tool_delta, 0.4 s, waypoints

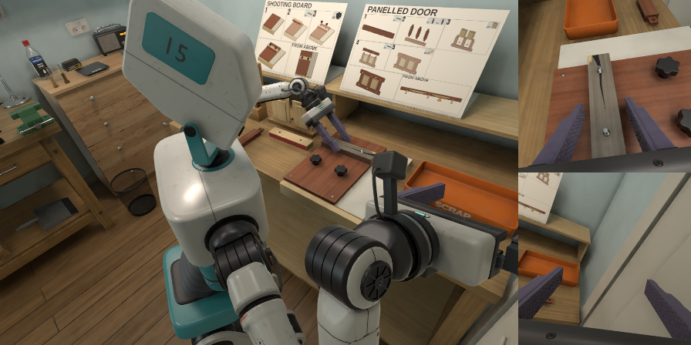R 267 324 265, 84 29 45, 53 -33 -78, 128. L 218 644 870, 52 70 -50, -69 0 -72, 64. Base. Camera 1562, -9 65 76, 99 13 0

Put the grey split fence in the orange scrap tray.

R500500500 L496500509500500500500 B500500500
